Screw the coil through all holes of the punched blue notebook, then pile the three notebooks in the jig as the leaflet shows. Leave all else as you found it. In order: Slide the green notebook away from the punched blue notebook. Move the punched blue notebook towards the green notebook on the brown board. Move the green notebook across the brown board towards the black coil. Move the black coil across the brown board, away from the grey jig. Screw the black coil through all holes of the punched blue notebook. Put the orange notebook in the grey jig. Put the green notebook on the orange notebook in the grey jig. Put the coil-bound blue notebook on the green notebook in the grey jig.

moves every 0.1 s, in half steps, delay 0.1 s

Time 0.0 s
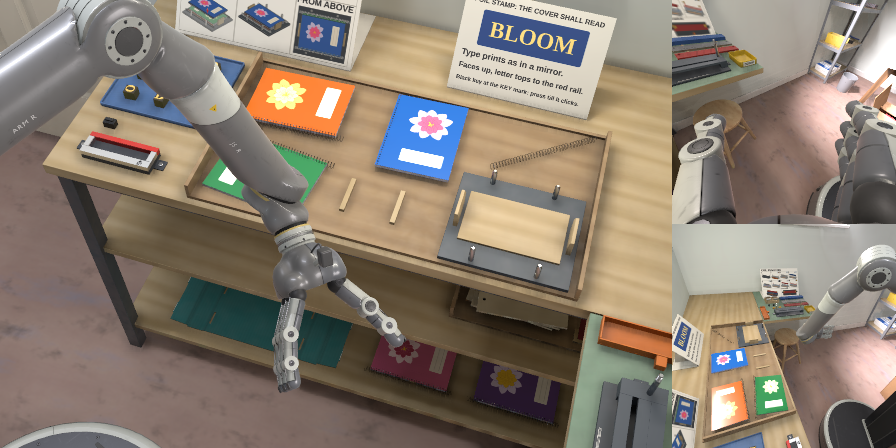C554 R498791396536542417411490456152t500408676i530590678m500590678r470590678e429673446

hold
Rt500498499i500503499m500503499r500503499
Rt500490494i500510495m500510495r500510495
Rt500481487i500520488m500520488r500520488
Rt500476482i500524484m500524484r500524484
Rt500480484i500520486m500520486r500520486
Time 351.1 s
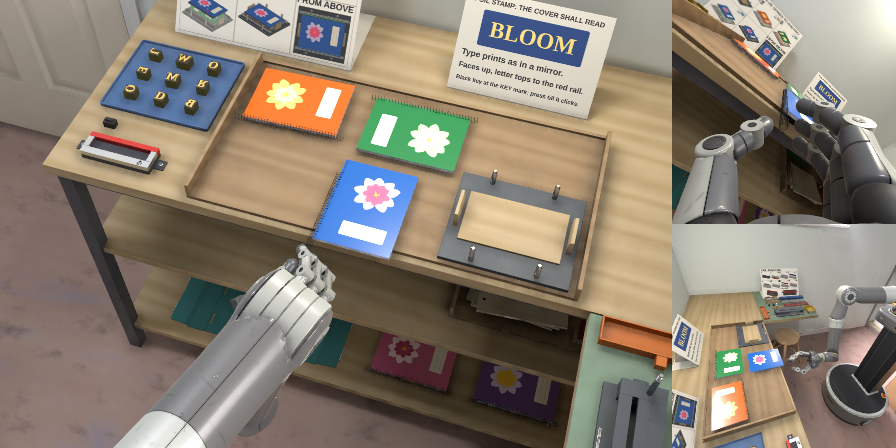C554 R480825458530500595569431478028t500473676i530524678m500524679r470524678e478729378

R502498501467502400500
R500500500467502400500
R500500500467502400500e416498535
R500500500467502400500
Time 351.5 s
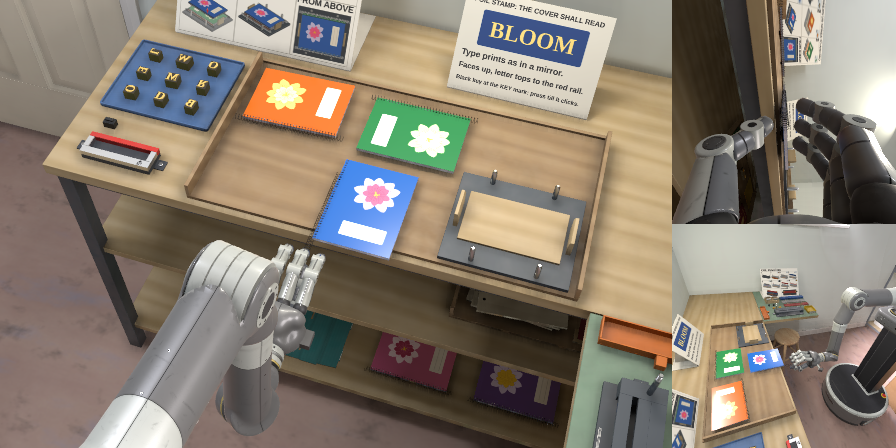C554 R480824458530500595499400500028t500473676i530524678m500524679r470524678e462726386

R499502502467502400500
R498504499467504400500
R498502499467502400500
R498500499467502400500
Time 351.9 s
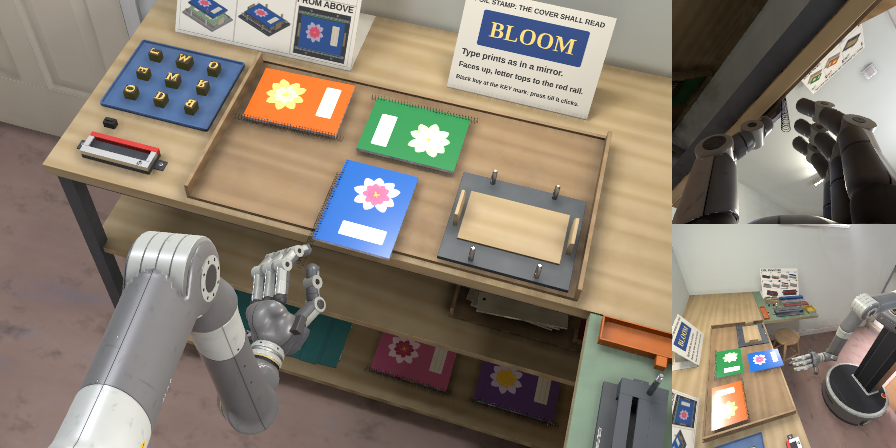C554 R480824458530500595429433522028t500473676i530524678m500524679r470524678e443727392

R501500498467502400500
R501502498467502400500
R500502500467502400500
R498502499467502400500
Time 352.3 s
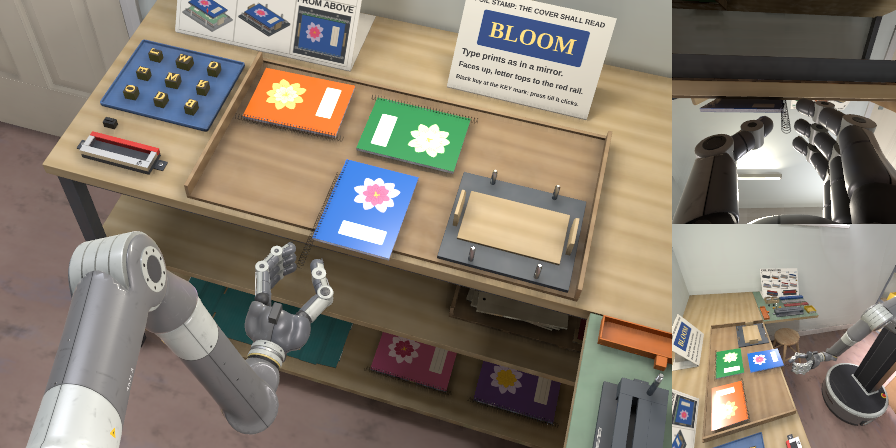C554 R480824458529500596405508529028t500473676i530524678m500524679r470524678e425732394

R500502497467502400500
R500502497468502398500
R500502500468502398500
R500502500467502400500e444534484
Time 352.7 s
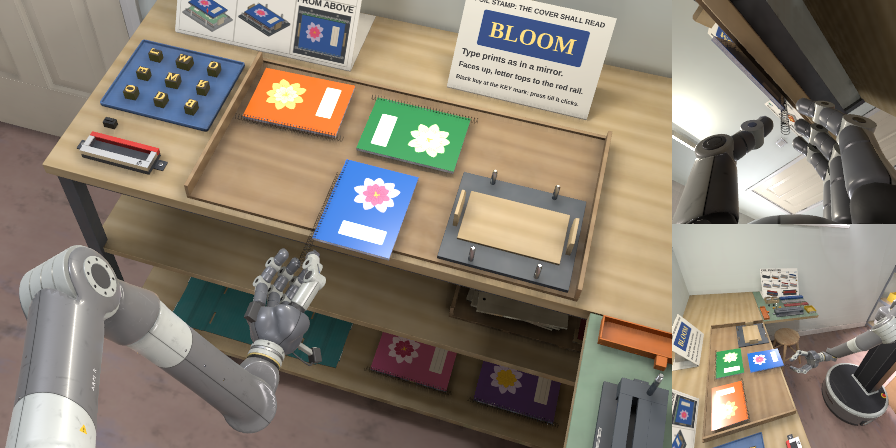C554 R480824458530500596441578518028t500473676i530524678m500524679r470524678e408740392

R500502497469502401500
R501502496471502408500
R500502500482502442500
R500502500493502479500
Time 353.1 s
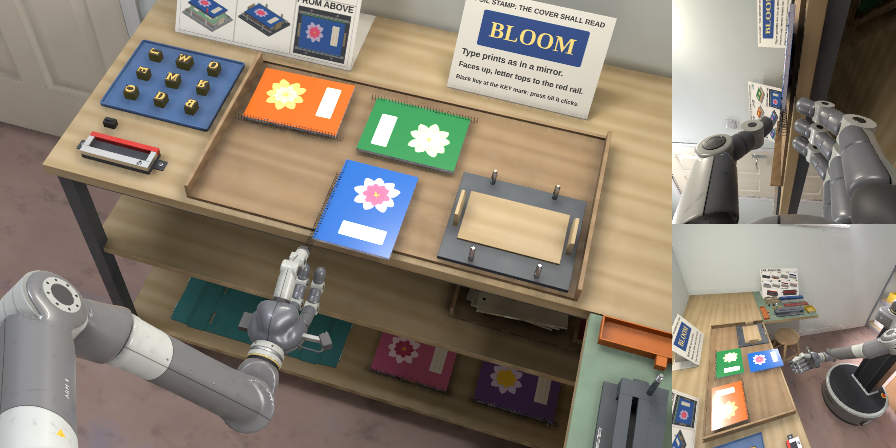C554 R480824458530500595511599496028t500473676i530524678m500524679r470524678e396748387

hold
hold
R500500500500500503500t500505500i500496500m500494500r500496500
Rt500506500i500495500r500495500
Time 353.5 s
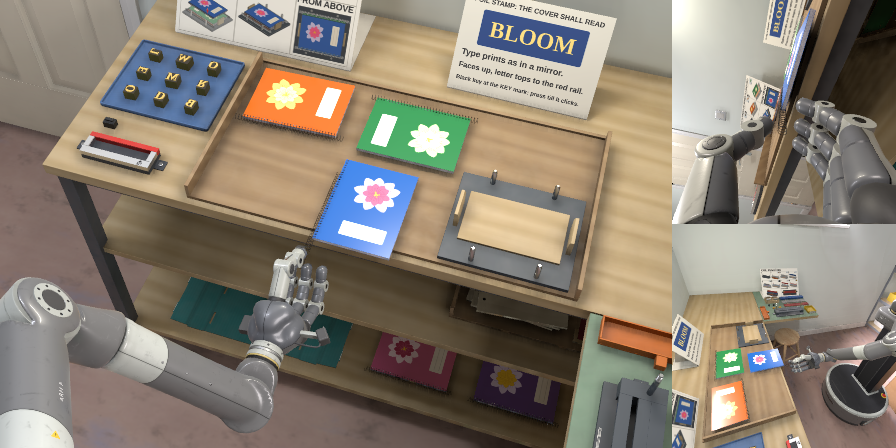C554 R480824458531500595521598493028t500473676i530524678m500524679r470524678e395750387

R501500498502500504500i500495500m500493499r500495500
R501500498504500508500t500506500i500495500m500493499r500495500
R500500500506500515500t500506500i500495500m500494500r500495500
R500498500509500527500t500506500i500495500m500495500r500495500
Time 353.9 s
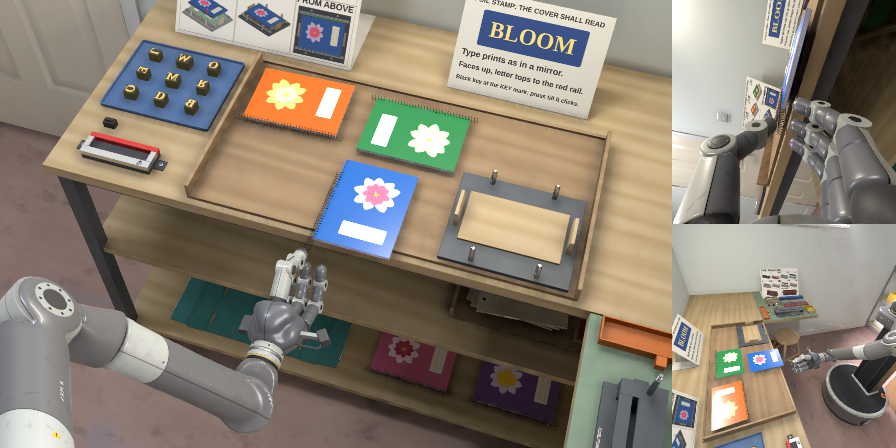C554 R480825458531500595517598495015t500479676i530519678m500517678r470519678e395749387

R500500500518500558500t500506500i500495500m500495500r500495500e532472515
R500500500528500586500t500500499i500495500m500499500r500495500
R502498501533498597500i500495500r500495500
R502500501533498600500i500495500r500495500e565460518
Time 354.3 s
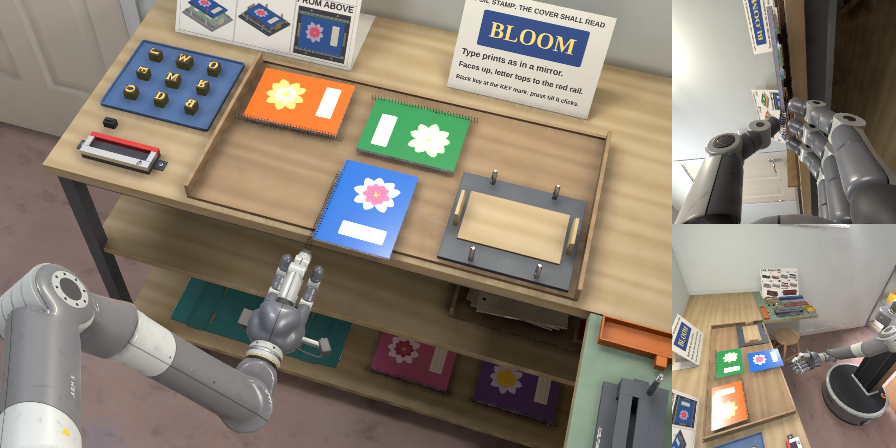C554 R480824458531500595475596509009t500483677i530513678m500515679r470514678e402744390

R502500501532498602500i500495500m500499499r500494500
R502498501533498600500t500504499i500499499m500496498r500499499
R500500500533500600500t500508498i500499499m500494498r500499499
R500500503533498600500t500511497i500498498m500493498r500498498
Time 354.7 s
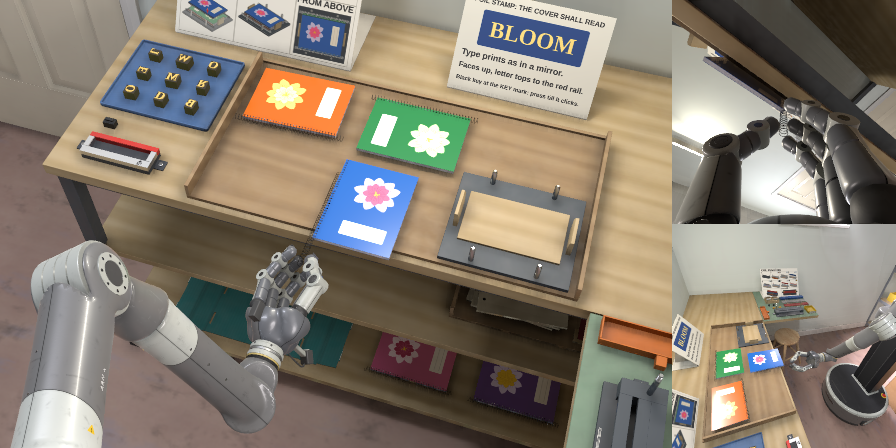C554 R480824458531500595416547527009t500482676i530508678m500514678r470508678e416736393

R502500501534498601500t500509497
R503498500532498602500m500491497
R502500501532498602500i500498500
R502500501533498600500i500499500
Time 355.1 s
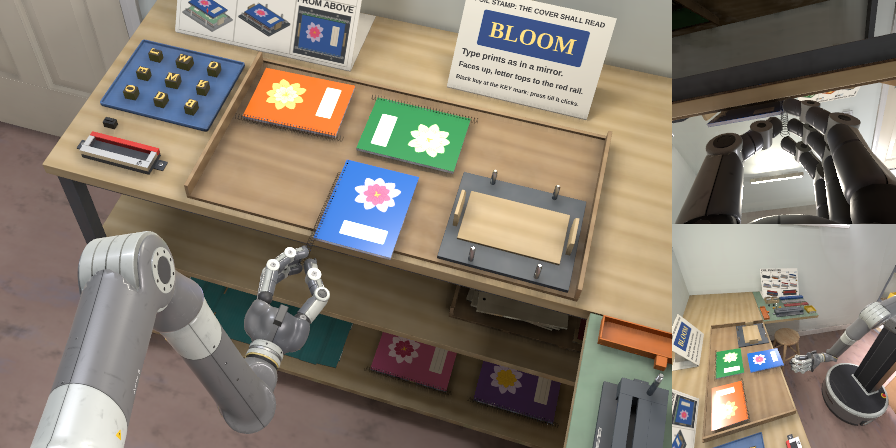C554 R480824458531500595410467529005t500486675i530507676m500515679r470507676e432729394

R501500498533498600500r500499500
R501500498533498600500m500490497
R500500500533498600500
R502502501532498602500
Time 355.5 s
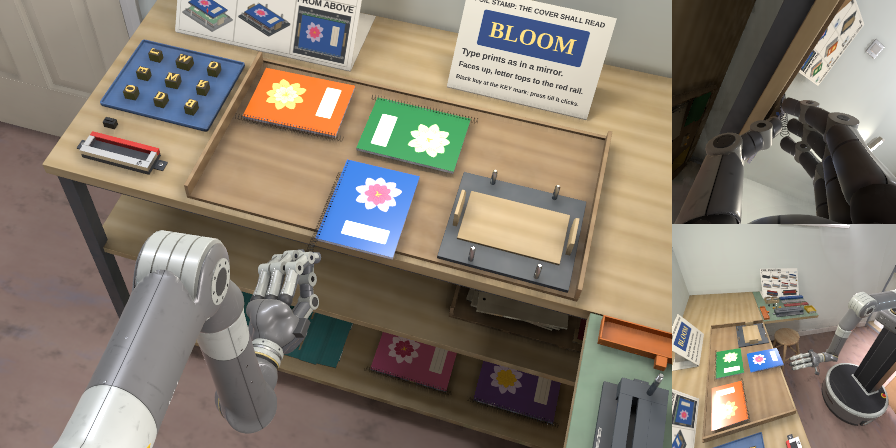C554 R480824459531500595461409512005t500486675i530506676m500514679r470506676e451726390

R503502500532498602500
R501502498533498600500
R498502499534498601500
R500502500533498600500e569518458
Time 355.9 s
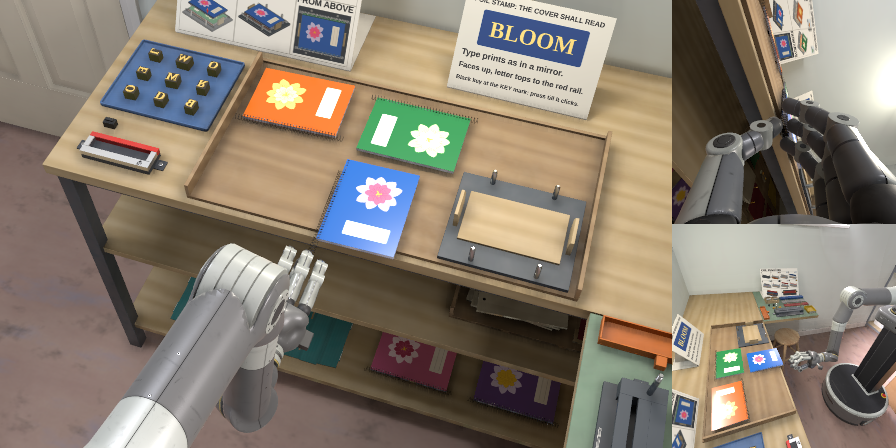C554 R481824459532500595537408487005t500486675i530506676m500514679r470506676e469727383

R501502498533496600500
R498504499533496600500e559522455
R498504499532498602500
R498502499533498600500
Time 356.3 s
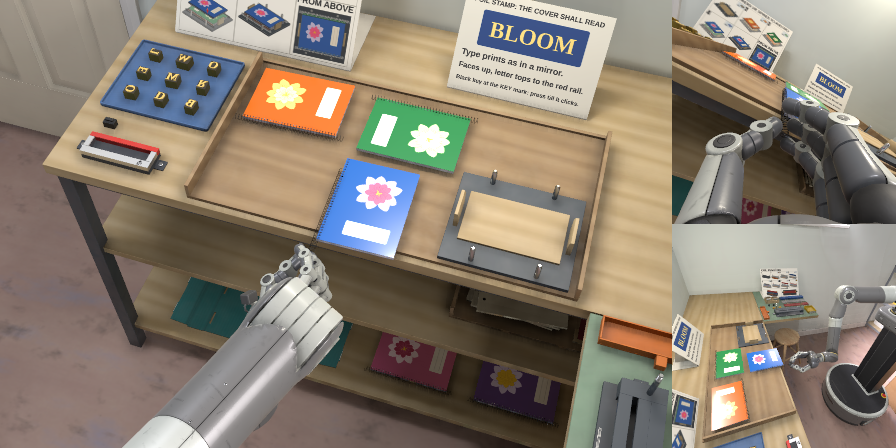C554 R481824459531500595589466470005t500486675i530506676m500514679r470505676e484731373

R501502498534498601500e554536445
R501502498534498601500
R498502499533496600500
R498500499533496600500e538538443
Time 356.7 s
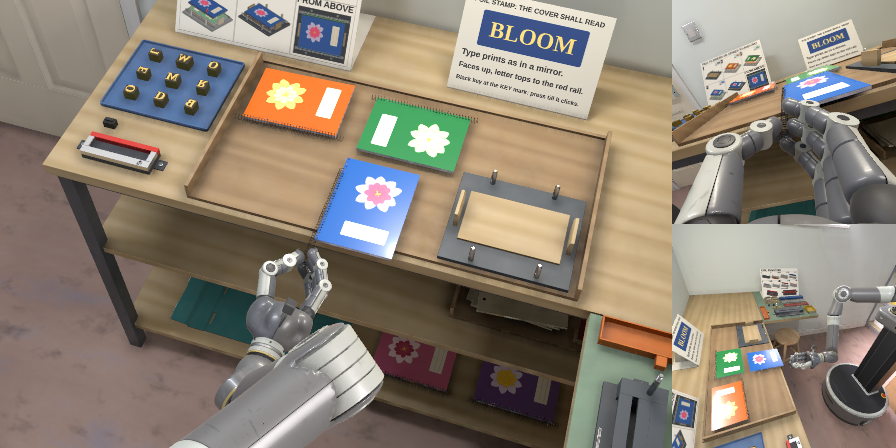C554 R481824459532500595584546472005t500486675i530506676m500514679r470505676e496739361

R498502499533498600500
R498502499531498593500e526546444
R500502500520498559500
hold
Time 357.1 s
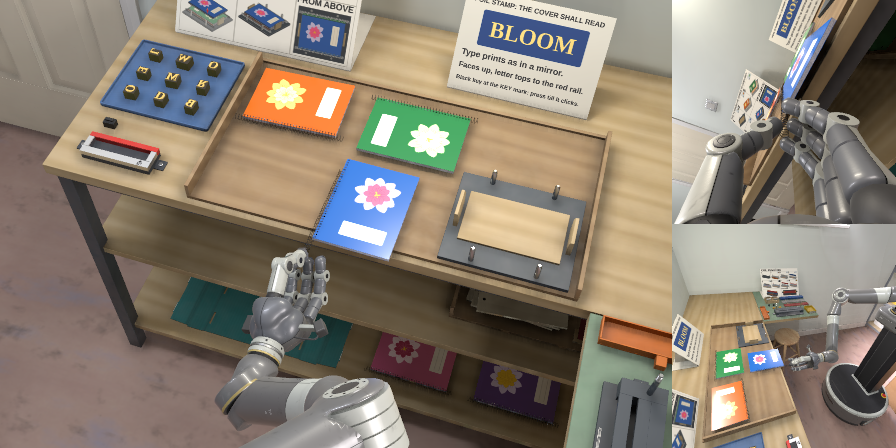C554 R481824459531500595528595491005t500486675i530506676m500514679r470505676e504749348

hold
hold
Rt500505498m500492497
R498500499500500497500t500502499m500497499
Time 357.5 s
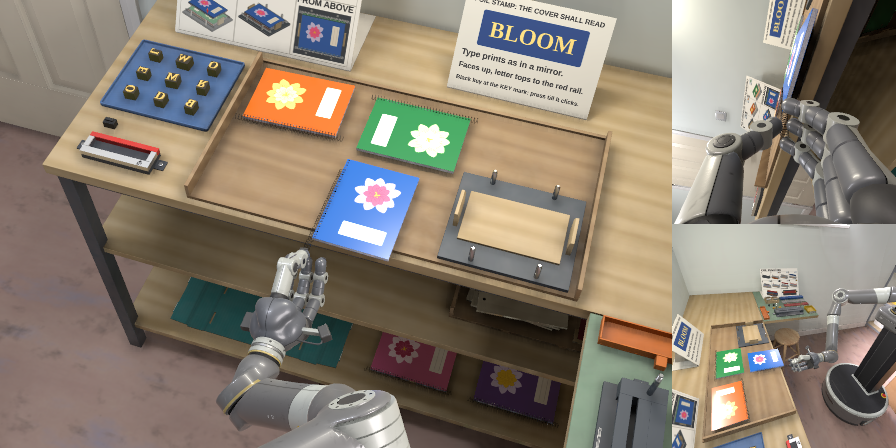C554 R481824459531500595520598494005t500486675i530506676m500514679r470505676e504750346

R498500499498500496500t500499500i500501500m500501500r500501500
R498500499498500493500t500498500i500503500m500502500r500503500
R500500500496500486500t500497500i500504500m500503500r500504500
R500500500491500473500t500496500i500505500m500504500r500505500
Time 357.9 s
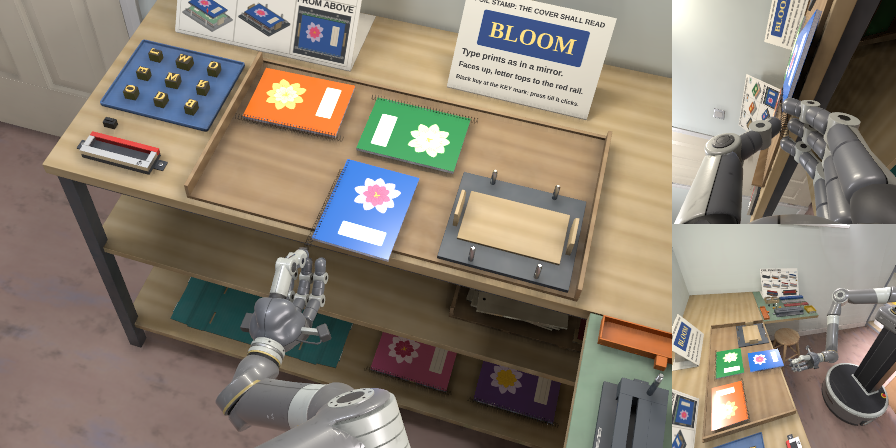C554 R481824459531500595524597492008t500484675i530507676m500516679r470507676e504750347

R500500500480500441500t500488500i500515501m500510499r500515501e482470539
R500502500472502414500i500514501m500508499r500515501
R499500502469502401500i500512501r500512501e464454561
R499500502466502399500t500497501i500506501r500506501
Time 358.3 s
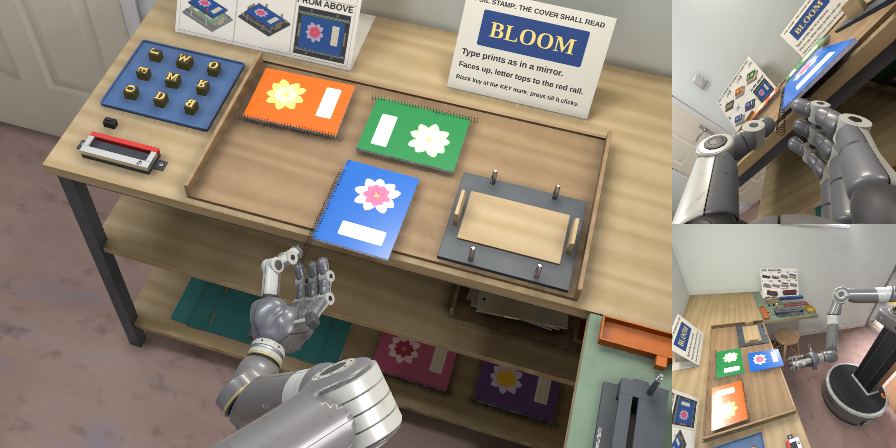C554 R481825459531500595568570478026t500474675i530520677m500524678r470520677e501744354

R499498502466502399500
R499498502467502400500e451460555
R499500502467502400500t500501500
R499500502466502399500r500501500e438470556
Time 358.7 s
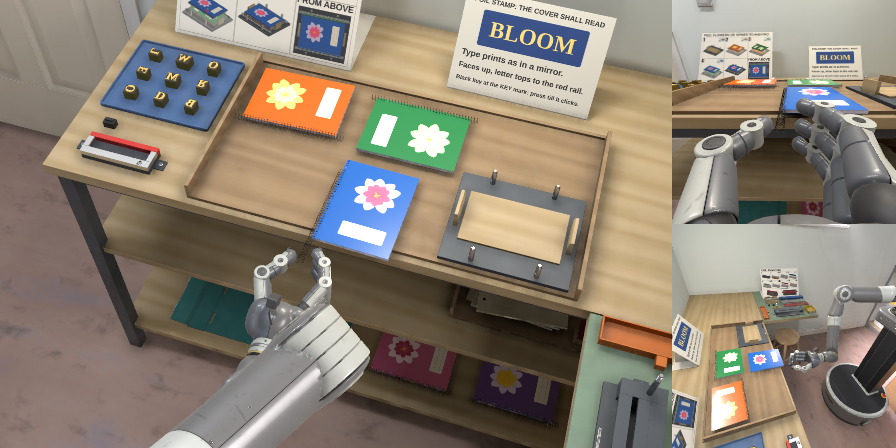C554 R481824459530500595595496470029t500473676i530524678m500525678r470524678e491735367

R500500500466502399500
R499500502467502400500
R499500502466504401500e430482546
R499500502466504401500
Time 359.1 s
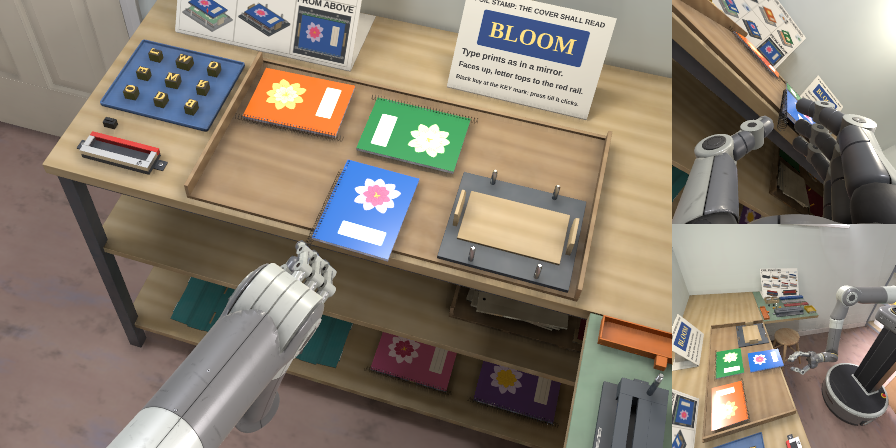C554 R480825459531500595562424480028t500473676i530524678m500525678r470525678e477729378

R497500500466502399500
R500500500466502399500e416490538
R500500500466502401500
R497500500466502401500
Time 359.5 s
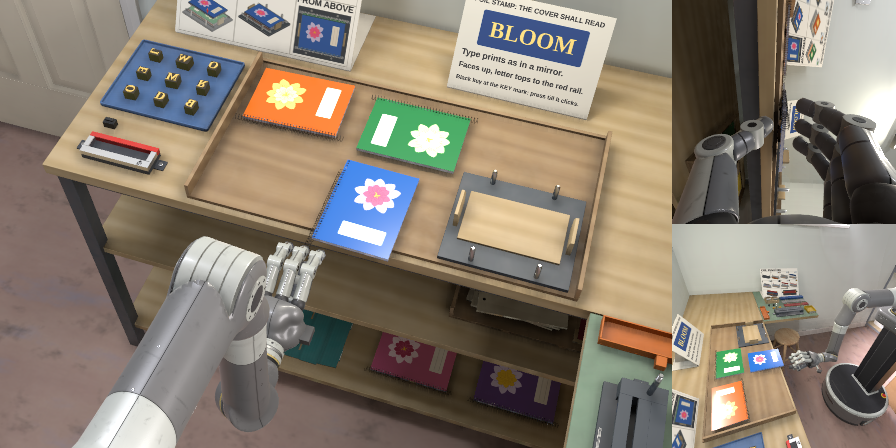C554 R480825460531500595489401504028t500473676i530524678m500525678r470525678e460726387

R500500500467504400500
R500500500467504400500
R497500500464502400500
R498502499464502400500
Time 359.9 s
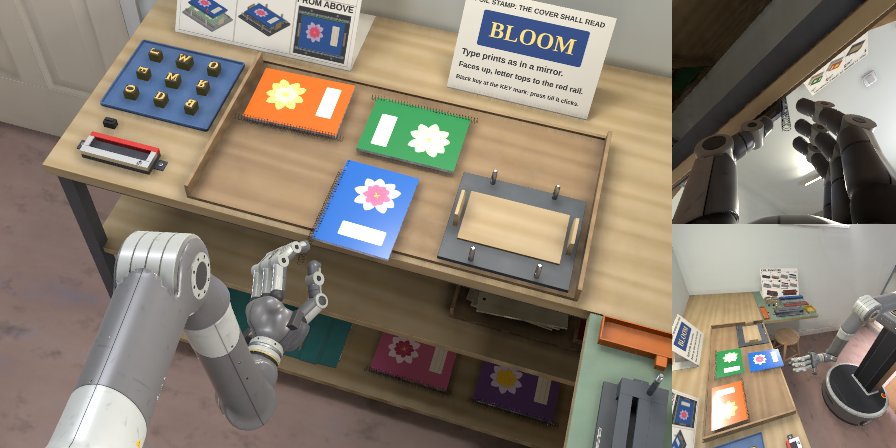C554 R480824460531500595424441525028t500473676i530524678m500525678r470525678e442727392

R498502499466502401500
R498502499466504401500
R498502499466504399500
R498502499464502400500
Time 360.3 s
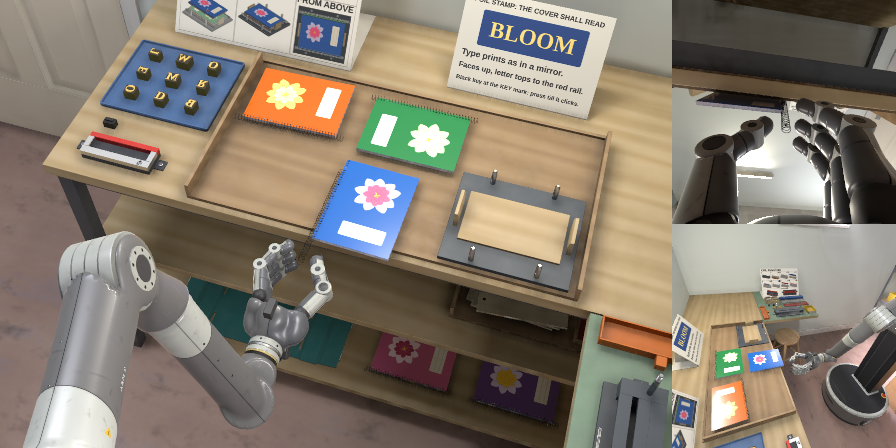C554 R480824460532500595407518531028t500473676i530524678m500525678r470525678e424732394

R501502498464502400500
R501502498466502401500
R498502499466502401500e438536484
R498502499464502400500
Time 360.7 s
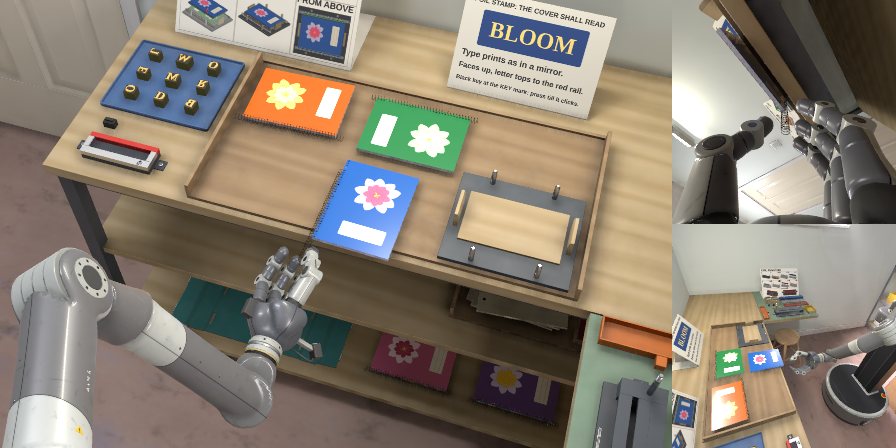C554 R480824460532500595448584517028t500473676i530524678m500525678r470525678e407739392

R498502499466502399500e447534481
R498502499468502408500
R500502500481502444500
R501502498493502479500
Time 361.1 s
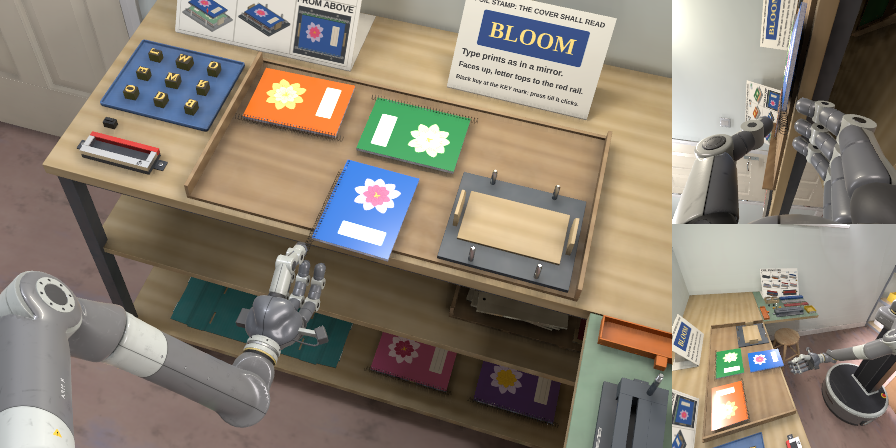C554 R480824460533500595516598494028t500473676i530524678m500525678r470525678e396747388

hold
hold
hold
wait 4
R502498501t500505500i500495500m500495500r500495500
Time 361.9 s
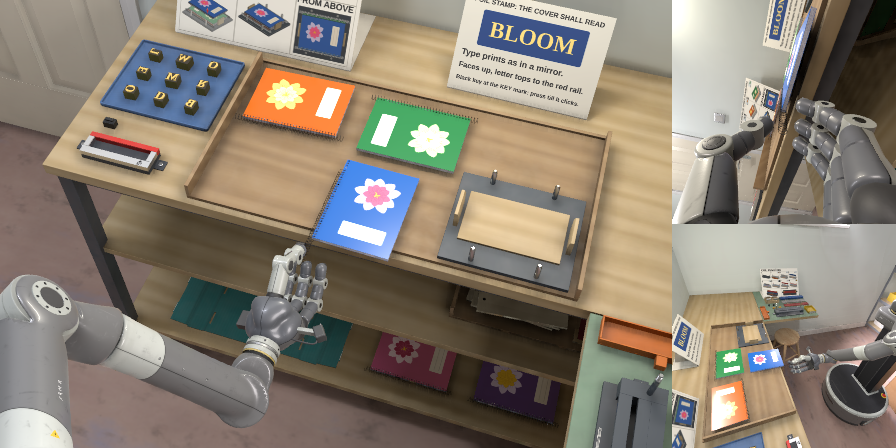C554 R480824460533500594520598493028t500473676i530524678m500525678r470525678e395748387

R502498501500500503500
R501500498501500506500t500505500m500495500
R501500498502500507500t500505500i500495500m500495500r500495500
R500500500506500515500t500505500i500495500m500495500r500495500
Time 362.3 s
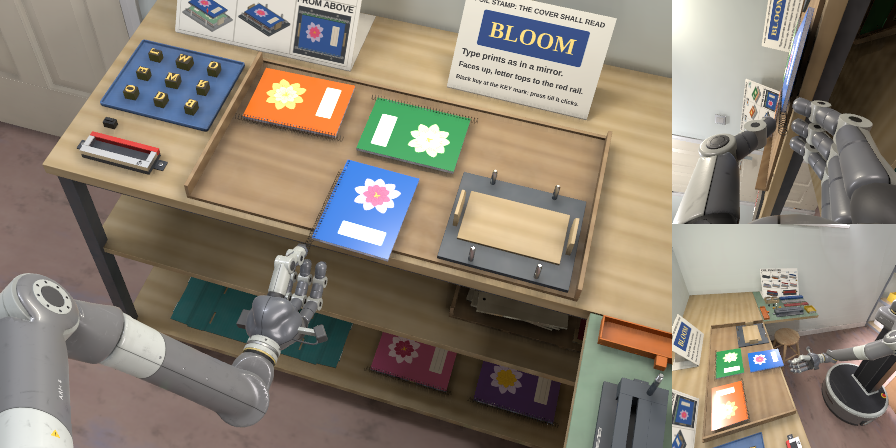C554 R480824460533500594518598493019t500478676i530520678m500520678r470520678e395748387

R500500500512500527500t500505500i500495500m500495500r500495500
R500500500521500557500t500505500i500495500m500495500r500495500
R499500502530500585500t500505500i500495500m500495500r500495500e546464519
R502500501535500597500t500501500i500495500m500499500r500495500
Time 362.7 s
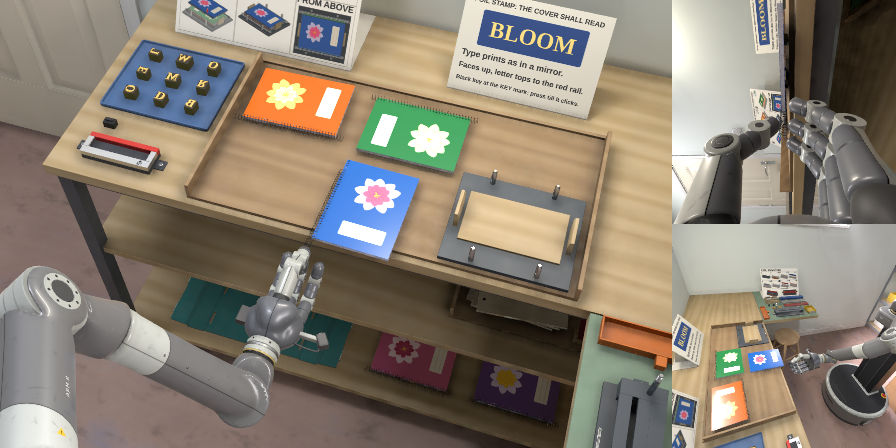C554 R480824460534500594484599506009t500482676i530514678m500516679r470514678e398745389

R502498501536498600500i500495500r500495500
R502498501536498600500i500495500r500495500
R502500501536500600500t500503499i500500499m500497499r500500499e567464512
R502500501536500600500t500507497i500499499m500495498r500499499
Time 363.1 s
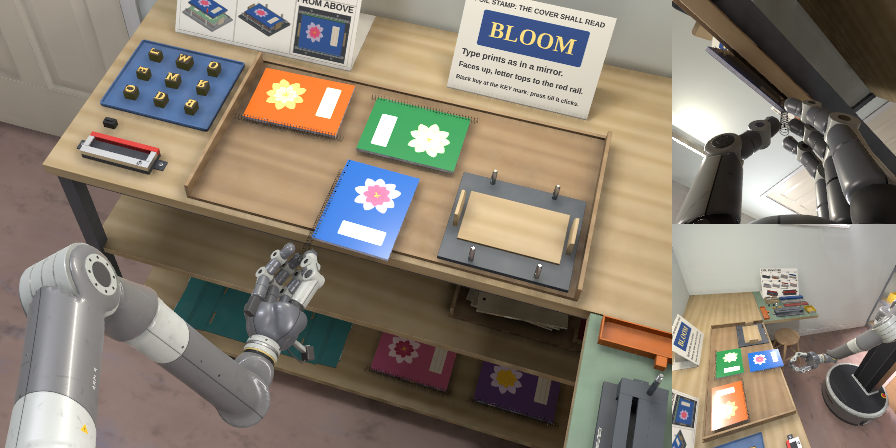C554 R480824460534500594422555528010t500483676i530508678m500516679r470509678e410737392

R502498501536498600500t500511496i500498498m500493497r500498498
R501500498536498600500m500492498
R501500498536498600500m500492497
R502500501536498600500m500491497
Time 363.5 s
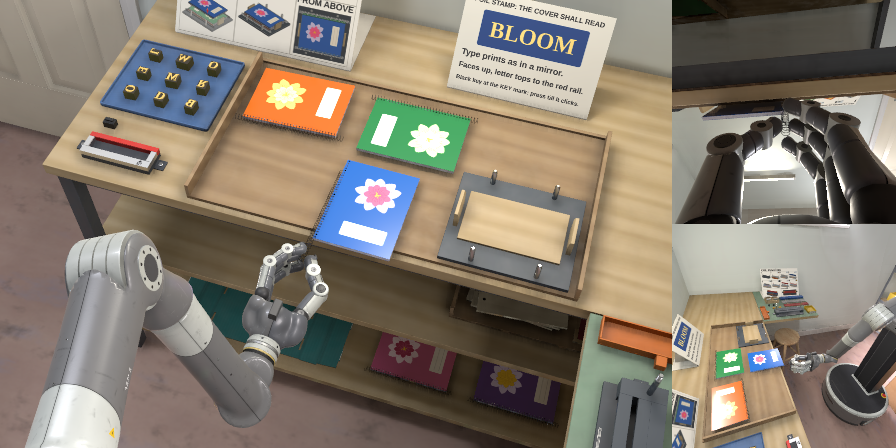C554 R480824460534500594409477533007t500486675i530507676m500516679r470507676e426730394

R502500501536498600500i500499500m500490497
R502500501537498598500
R503500500536500600500
R501500498536498600500
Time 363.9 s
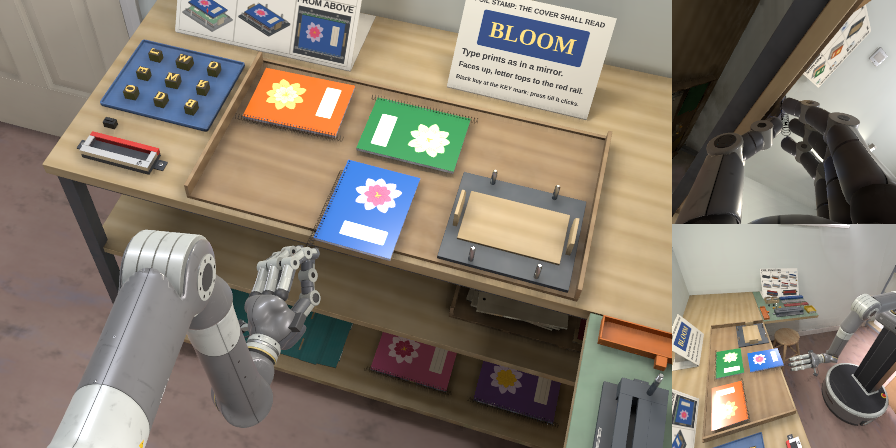C554 R480824460534500594453413517007t500486675i530506676m500516679r470507676e444727392

R501500498536498600500
R503502500536498600500
R500502500536498600500
R500502500536498600500
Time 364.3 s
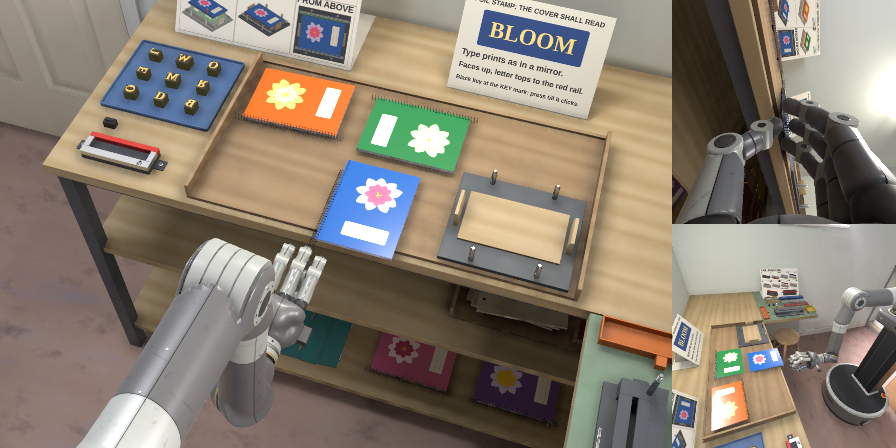C554 R481824460534500594528404490007t500486675i530506676m500516679r470507676e463726386

R501502498536498600500
R501502498536498600500e569520455
R500504500536496600500
R498504499538498599500e557528454
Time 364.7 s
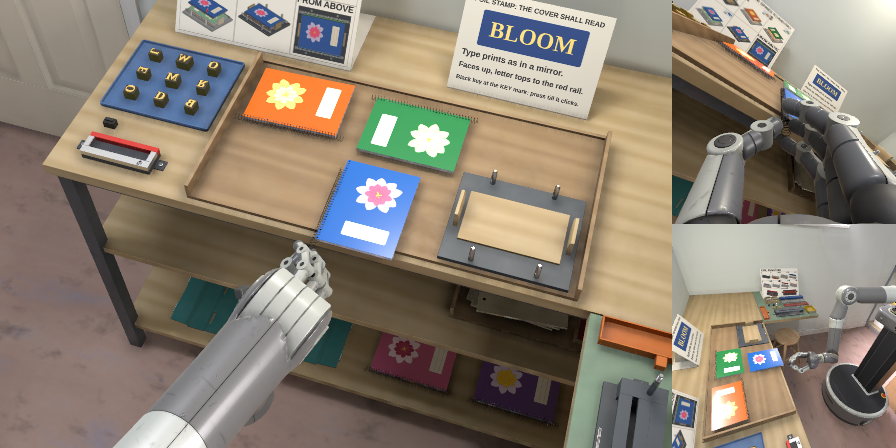C554 R481824461534500594584456469007t500486675i530506676m500516679r470507676e479729376

R501504498537498601500
R500502500536498600500
R500500500537498598500
R498502499537498598500e545538444
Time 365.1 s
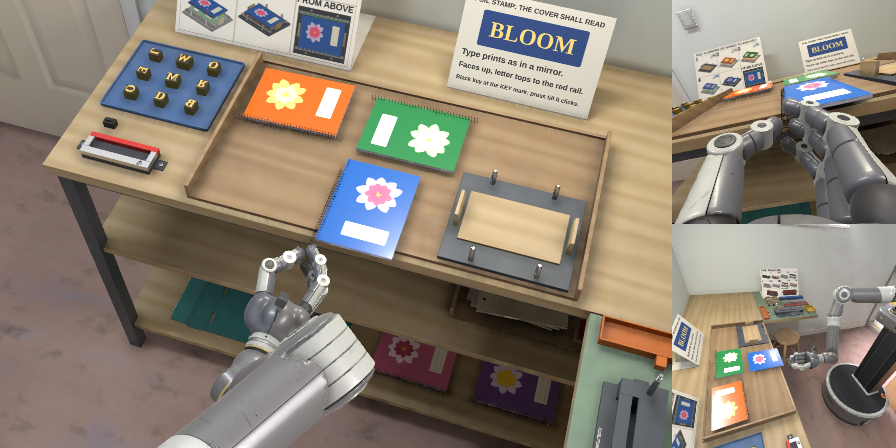C554 R481824461535500594588536468007t500486675i530506676m500516679r470507676e492737365

R498502499536496600500
R498502499536496600500e536546439
R501502498533498593500m500489496r500499500e528548443
R501502498522498556500
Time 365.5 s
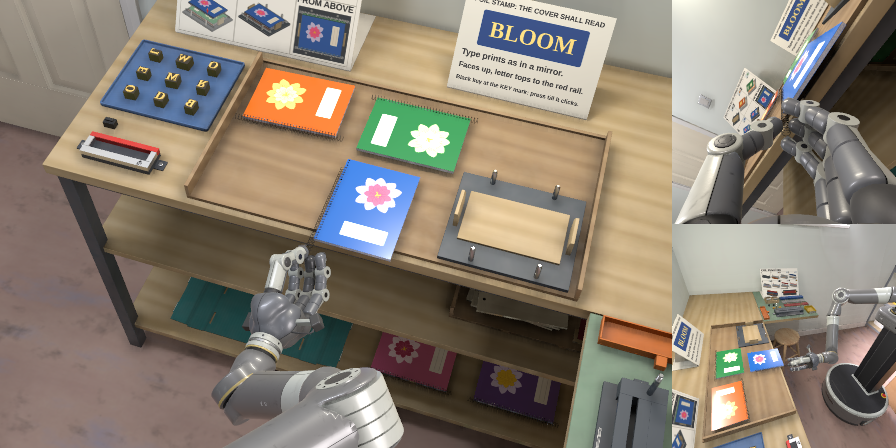C554 R481824461534500594536592487007t500486675i530506676m500517679r470507676e501747352

R498502499508498519500
hold
R498500499
hold
hold
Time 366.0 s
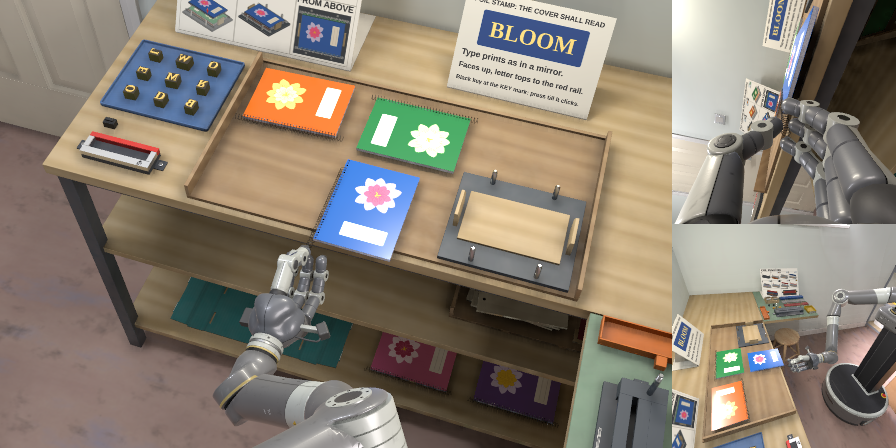C554 R481824461533500594520598493007t500486675i530506676m500516679r470506676e503751347

Rt500503499m500494498
R500500500500500497500t500499500m500499500
R500500500498500496500t500498500i500502500m500502500r500502500
R500500500498500493500t500498500i500503500m500503500r500503500
R500500500494500485500t500497499i500505500m500504499r500505500e494490513
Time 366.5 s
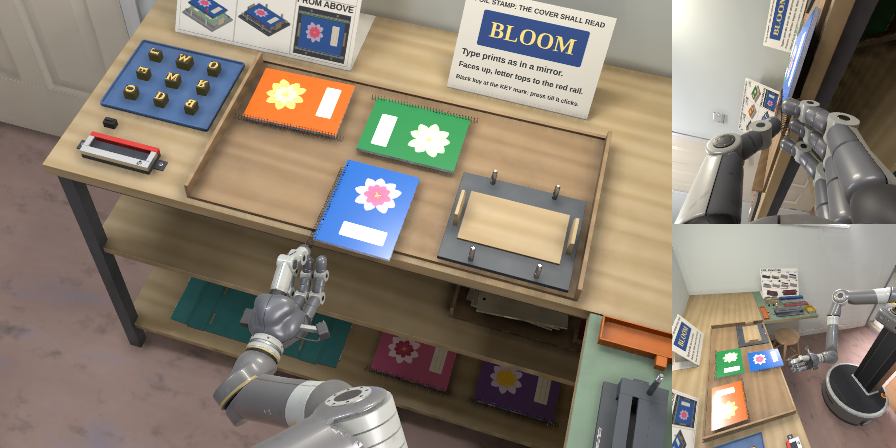C554 R481824461533500594522597492010t500484676i530506676m500518679r470507676e503750348

R500500500491500473500t500492500i500512501m500507500r500511501
R500500500481500444500t500490500i500515501m500507499r500514501e483472535
R500500500469502414500m500504500r500513502
R499498502463502402500i500508501e464450561
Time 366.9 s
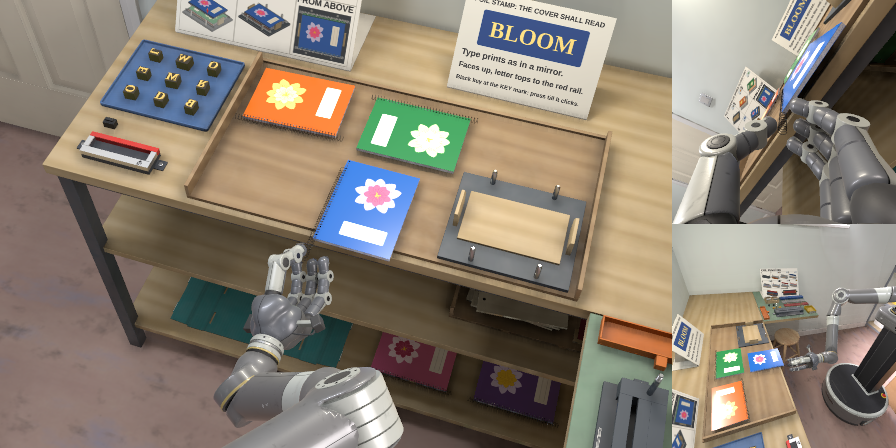C554 R481824461533500594553583482024t500477676i530519677m500524678r470518677e501747352

R497500500464500400500
R500500500464500400500e454456558
R500500500464502400500r500501500
R499500502464502400500
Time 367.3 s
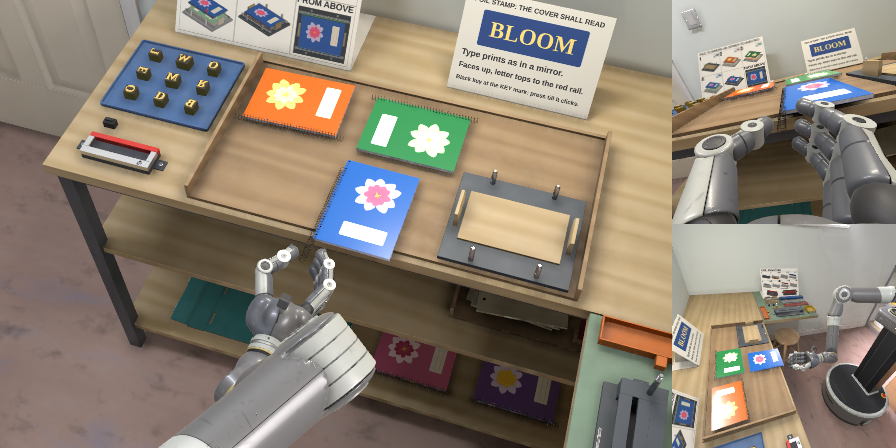C554 R481824460532500595593516468028t500474676i530524678m500525679r470524678e492736365

R499500502464502400500e436468554
R500498500464502400500
R500500500464502400500
R500504500464502400500e427482547
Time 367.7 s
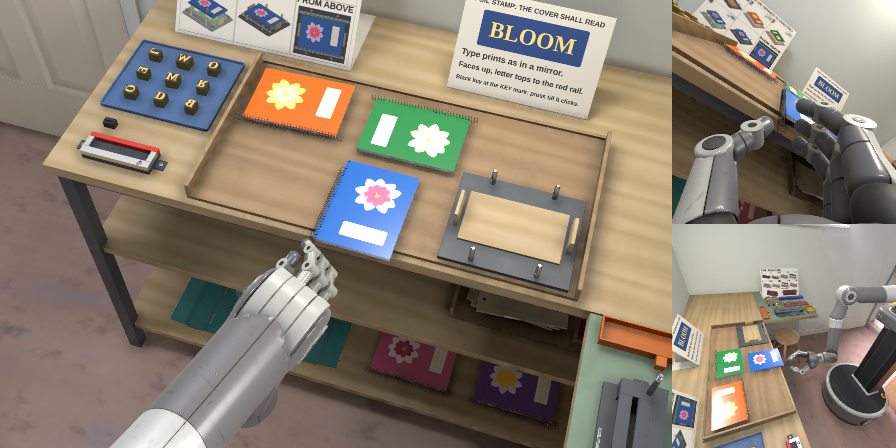C554 R481824461532500595575439474028t500474676i530524678m500525679r470524678e479729376

R500500500464500400500
R497500500464502400500
R500498500466502401500
R500500500464502400500
